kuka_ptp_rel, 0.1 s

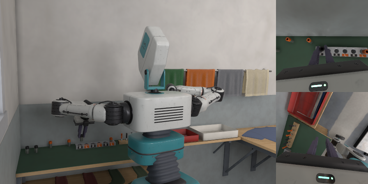R joints 113 72 -96 139 -82 93 -36, 327 -268 170, 14 -2 -99, -97 -22 -13, 34. L joints 90 42 -97 91 -113 66 -124, 627 228 85, 47 2 -88, 3 -100 0, 21. Torso joints 328. Base. Camera -1044 706 609, 87 -48 -13, -48 -88 2

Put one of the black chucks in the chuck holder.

R: PTP_REL {A1 0.06, A2 -0.01, A3 0.04, A4 -0.01, A5 0.08, A6 0.05, A7 0.01}
L: PTP_REL {A1 0.09, A2 -1.30, A3 -0.29, A4 0.55, A5 -0.39, A6 0.17, A7 1.10}
L: GRIP(0.0)
